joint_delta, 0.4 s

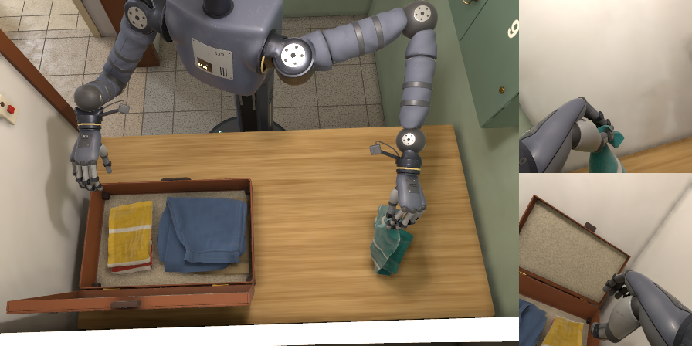R joints 24 27 -10 131 34 -75 19, 535 -154 353, 42 28 -86, 83 26 49, 60, tips 15 9 124, 21 84 125, 4 84 125, -13 84 122, -27 86 109. L joints 71 132 -93 117 -22 -2 135, 341 618 351, 58 -1 -81, -71 -50 -50, 0, tips 16 -40 125, 22 -54 127, 7 -51 125, -12 -47 122, -27 -49 109. Torso joints 798. Base. Camera 702 420 1402, -31 -16 -94, -40 92 -2

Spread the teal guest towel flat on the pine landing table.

R513490484490499501497499t500500500i500500500m500500500r500500500l500500500 L477480519503508488500500t506455471i495529484m498512493r500500500l500499500 B501500524
